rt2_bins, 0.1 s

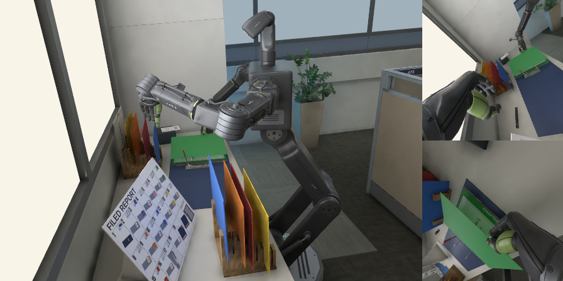R 380 -343 90, -6 99 -15, 31 -12 -94, 0, tips 16 41 124, 21 52 126, 5 49 124, -12 44 120, -27 49 110. L 441 273 392, 9 -23 -97, -34 91 -25, 29, tips 15 -25 124, 21 -69 125, 4 -69 125, -12 -70 122, -27 -72 109. Base. Camera 66 1393 775, 14 -91 -38, -99 -13 -7

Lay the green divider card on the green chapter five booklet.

0 128 128 127 129 129 127 255 128 128 128 128 128 128 128 128 128 128 128 128 128 128 128 128 128 128 128 128 128 178 128 128 128 128 128 128 128 128 128 128 128 128 128 128 128 128 128 128
